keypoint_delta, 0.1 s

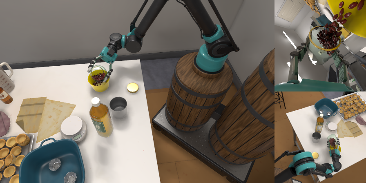R -200 692 610, -31 4 -95, 80 55 -24, 76. Camera 864, 0 81 59, 100 0 0

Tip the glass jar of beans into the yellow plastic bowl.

R497503507506493502494475499
